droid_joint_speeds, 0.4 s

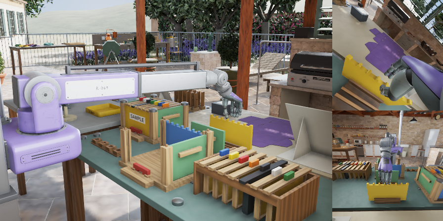R joints 7 88 303 5 -51 -9, 940 -79 960, 1 0 -100, 100 0 1, 28, tips 15 26 122, 21 69 123, 4 69 123, -12 69 120, -27 71 108. Torso joints 691. Base. Camera -319 -1087 1398, 62 74 -25, 76 -65 0

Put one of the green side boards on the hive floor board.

[0.00, -0.09, 0.008, 0.02, 0.08, -0.04, 0.70, 0.000, 0.000, 0.000, 0.000, 0.000, 0.000, 0.000, 0.000, 0.000, 0.000, 0.000, 0.000, 0.000, 0.000, 0.000, 0.000, 0.000, 0.000, 0.000]
